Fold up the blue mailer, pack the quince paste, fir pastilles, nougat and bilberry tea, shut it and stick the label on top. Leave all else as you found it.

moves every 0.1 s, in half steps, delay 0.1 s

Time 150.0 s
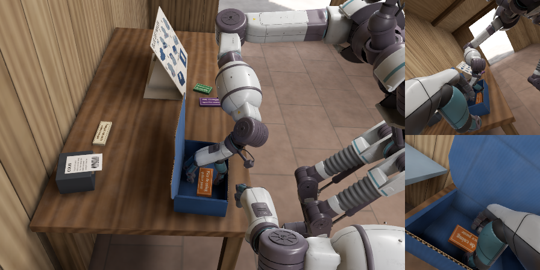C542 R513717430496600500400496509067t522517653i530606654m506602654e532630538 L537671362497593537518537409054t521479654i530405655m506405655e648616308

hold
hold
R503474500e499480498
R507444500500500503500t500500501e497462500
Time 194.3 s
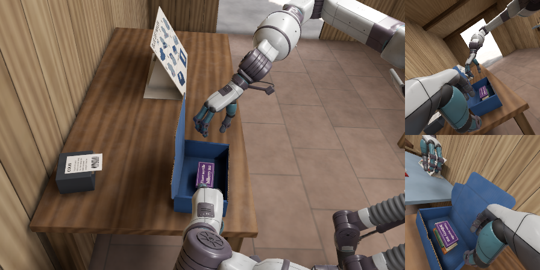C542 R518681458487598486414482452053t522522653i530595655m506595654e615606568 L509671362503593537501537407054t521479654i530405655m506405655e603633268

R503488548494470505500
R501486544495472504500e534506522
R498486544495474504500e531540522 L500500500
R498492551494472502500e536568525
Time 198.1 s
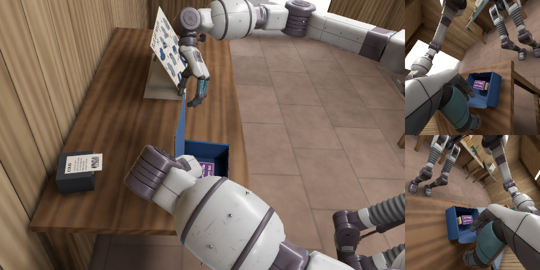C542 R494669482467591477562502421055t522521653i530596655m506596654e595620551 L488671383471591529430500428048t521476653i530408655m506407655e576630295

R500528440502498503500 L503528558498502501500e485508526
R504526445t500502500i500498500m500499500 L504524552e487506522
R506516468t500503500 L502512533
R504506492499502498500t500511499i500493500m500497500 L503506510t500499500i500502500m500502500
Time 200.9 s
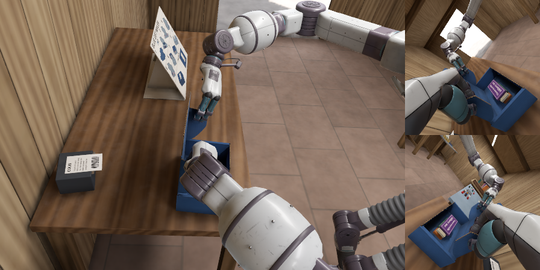C542 R506674464466591478502477403000t523551650i531567652m506572653e612625566 L500676400470591528483524404000t522448649i530433653m506427653e588636281

R500498477487534492500e513484510 L504498525513468490500
R498500477485534494500i497480491e508482507 L501500524512468489500t504476490i500519491m500504498
R496498475485532494500 L499498526513466490500
R495498476488530494500i501479490m500496498 L501498524511470492500e502478493
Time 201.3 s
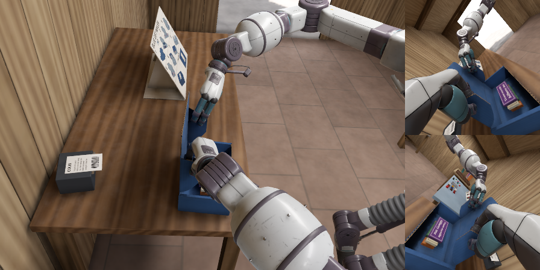C542 R506674459466591477475468408000t522551650i528568653m506569652e614621568 L501676404470591528510532406000t522448650i529432653m506429652e590634279

R498496484492518496500 L502498516508482497500
L502498509504494499500
R502500493498500501500i504477489m500498499 Lt503477490i498521490m500502500
hold
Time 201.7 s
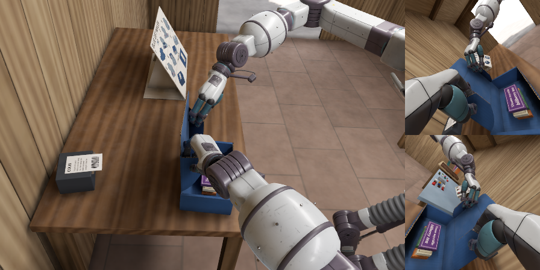C542 R505673457466591477461464415000t521551650i525569653m506567651e614616568 L501675407469591528525536410000t523448650i531431653m506429652e590631278

hold
hold
Rt497524490i493480490m500498500 Li504523489
hold
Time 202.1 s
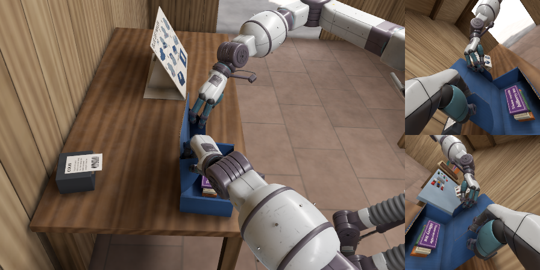C542 R505673457465591477461464415000t526550651i536567653m506568651e614616568 L501676407469591528525536410000t521448650i525431653m506431652e591631278

R501500494500496500500t498520492i496481491m500499500 Lt504479492i501520491m500499501
R500498497501494502500t503516494i504483492m500501500 L501500504498506501500t500482493i494516492m500499500
R502496496502490503500t502510496i503488495 L502498503497510502500t500488496i495511495
R503496498502488503500t499502499i499497499m500499500 L503498500500510503500t503498499i504504499
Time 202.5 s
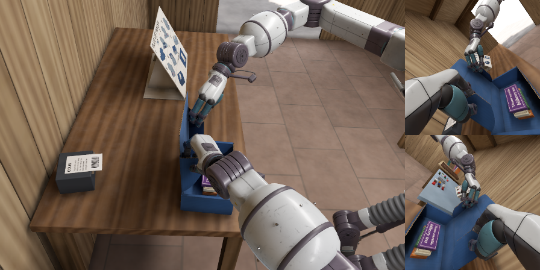C542 R505673457465591478462464415000t521550651i527569653m506568652e614616568 L501675407469591528524535410000t522449651i531431653m506429653e590631278

R502498499501490502500t498500500i497501500m500499500 L503498500500510503500t503500500i504501500
R500498500501490502500t498500500m500501500 L503500500497510502500t502500500i503500500
R501498502504490502500 L502500499497510502500
R502498503504492502500t500502499i499501500 L502498499497508502500t501499499i501500499m500499500
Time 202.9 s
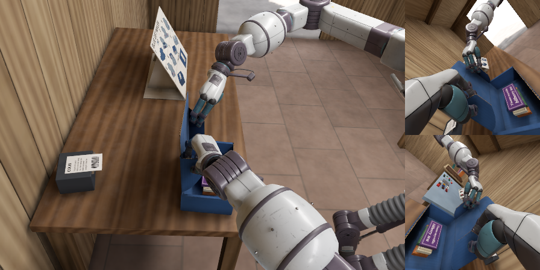C542 R505673457465591477468465412003t520546652i525570654m506568652e614619568 L501675406469591528517535408002t523452652i536431654m506429653e590632279

R502498503502492503500t500500499i499502500m500502500 L500498497497508502500t500502500i501497500m500497501
R502498503502492503500t500495500i500506500m500507501 L500498497497508502500t500506500i501492500m500493501
R501500504503492500500t500497500i501503500m500504501 L500498497497508502500i498495501m500496501
R500498503503490500500t501493501i502506501m500506502 L502498499498508501500t499508501i498494501m500495501
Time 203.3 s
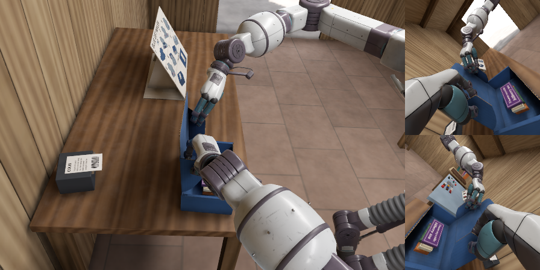C542 R506672458465591477474467409007t520544651i524572654m506571652e614620568 L501675406469591528511533406008t523456652i537428654m506426654e590633279

R502498503504492502500t501494501i503504501m500504501 L504500495498508501500t499506501i497497501m500497500
R508500507504494502500t501490502i503507501m500507501 L508500491497508502500t499510501i497494500m500494500
R518498511501494502500t501488501i503508500m500508500 L516496485497506502500t499511500i497492500m500493500
R538494521t501489501e530492520 L534494475t499510500i497494500
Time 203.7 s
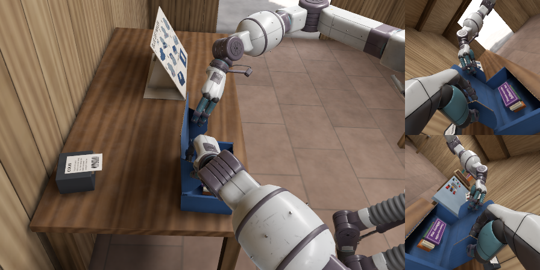C542 R507672459465591477480469407023t521536653i528579655m506578654e614621568 L502674405469591528505531405024t522465653i533421655m506420654e590633279

R553492528m500504500e548488531 L548492464t500503500i498496500
R560488530t501500500 L556490461t500498500
R552492529498502497500t500507500i500498501m500498501 L545492464502498496500t500496500i499502500m500502500
R522498526490510487500t500509499i500498500m500499500 L517498470509490486500t500495500m500503500e529494476
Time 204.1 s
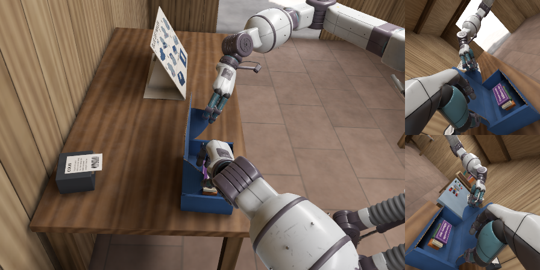C542 R517670464465591477482469407039t522526654i529585654m506585654e624620574 L511673398469591528504531405037t521472653i530415654m506415654e598632271

R494504525482516479500t500502500i501500500m500500501 L489504476516484478500t500496500
R482506526479520476500t500502500i500498500m500499500 L479506478518480474500t501495500i500503500
R485504524479520478500t500508498i500493499m500497499 L482504479518480474500t500502500i500499500
R490502523479520478500t499500500i500499500m500499500 L486502478518480474500t500499500i500501500
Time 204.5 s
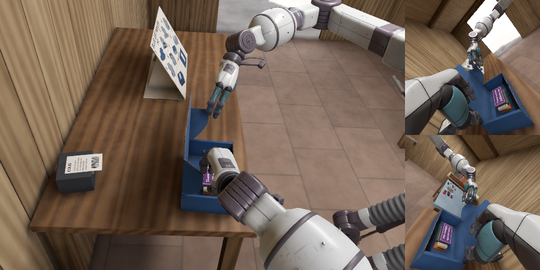C542 R519670470473592470468462413032t522532653i530584655m506584655e629622577 L512673392478591534518538409029t521467653i530418654m506417654e603632267

R491504524479520478500t499500500i500501500e511504504 L486502478516480475500t501492498i500506498m500503499
R488502524479522478500t500497501 L484502479518480477500t502481496i500512497m500506498
R488504524479522478500 L483506478519480476500t502480495i500513497m500507498
R488508524479520478500m500499499 L483506478518478474500t499507502i500494502m500498501
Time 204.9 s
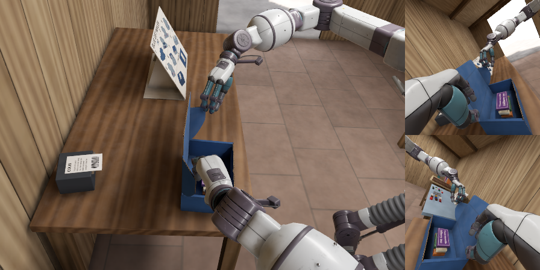C542 R517671474483589458448456427029t521534653i530582655m506583655e632623578 L510673388489589544539544419017t522459651i530424653m506420653e606633266

R488506524479520478500 L485504476516478475500m499495502
R488504524479520478500 L486504478518480477500m499494502
R488504524480522480500 L486504478518480477500m499496501
R488504524480522480500 L484506479516480475500
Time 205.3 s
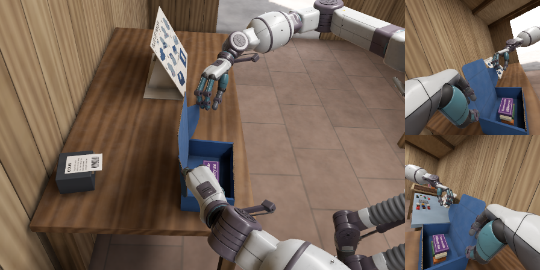C542 R515672479490584446431455443029t521533653i530582655m506582654e634626579 L507674383498584554559545433026t521464653i530419655m506418655e609635264

R490506523479520478500 L484506479516480475500m500499500e510496493
R487508520479520478500 L484506482519480476500m501502500e508496494
R485506516479520478500m500500501 L483504488519480476500e505500496
R482504513479520478500e502514499 L481504492516480475500
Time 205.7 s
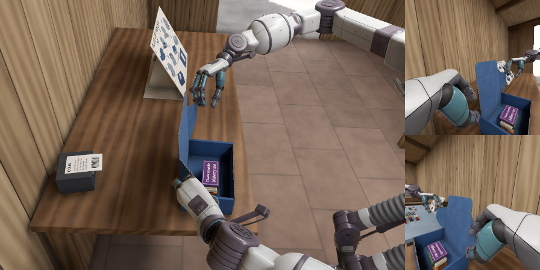C542 R512672483494576435417460462029t521533653i530582655m506582654e636627579 L504674380505576565576540449029t521466653i530418655m505416655e611635263

R480504507479518476500e500522497 L478504494516480475500
R478504504478518477500e494522495 L476504498518482474500
R476506501479518478500e494522495 L477508502518482474500
R473504498479518478500e490518493 L475504506518482474500
